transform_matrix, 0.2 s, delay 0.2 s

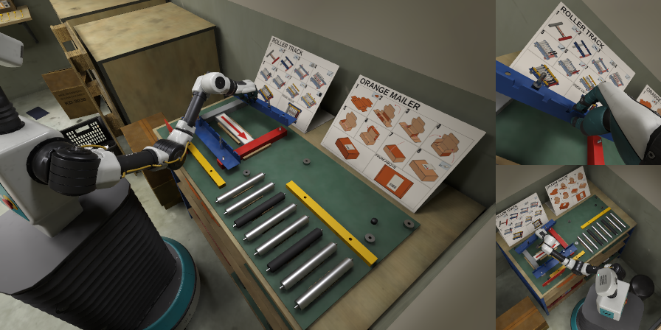R 741 -295 129, 29 -15 -95, 84 -44 32, 0, tips 15 39 125, 23 52 126, 8 54 126, -10 43 56, -22 42 51. Base. Camera -102 -780 757, 58 37 -73, 47 -88 -6
matrix: 0.464 0.838 0.288 0.741 0.886 -0.439 -0.149 -0.295 0.002 0.324 -0.946 0.129; gripper: 0.000; thumb: 0.015 0.039 0.125; index: 0.023 0.052 0.126; middle: 0.008 0.054 0.126; ring: -0.010 0.043 0.056; little: -0.022 0.042 0.051
base: 0.000 0.000 0.000

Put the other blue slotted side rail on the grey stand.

matrix: 0.573 0.790 0.218 0.742 0.819 -0.548 -0.168 -0.295 -0.013 0.275 -0.961 0.098; thumb: 0.021 0.067 0.112; index: 0.020 0.040 0.121; middle: 0.005 0.040 0.118; ring: -0.011 0.042 0.056; little: -0.022 0.042 0.050
